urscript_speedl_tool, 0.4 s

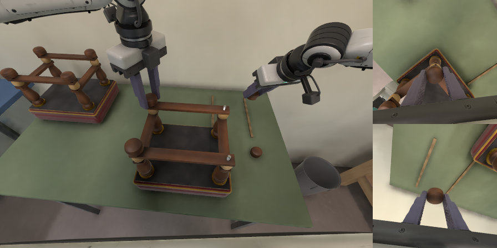R 236 362 422, -10 86 49, -98 0 -19, 40. L -107 312 336, -3 100 1, 58 1 82, 41. Base. Camera 539, 0 79 62, 100 0 0

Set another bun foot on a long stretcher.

speedl(in_tool([0.071, 0.172, -0.209, 0.01, 0.00, 0.02]), a=5) # right
rq_move(194) # right
speedl(in_tool([0.000, 0.000, 0.000, 0.00, 0.00, 0.00]), a=5) # left
rq_move(193) # left
set_base([0.000, 0.000, 0.000])
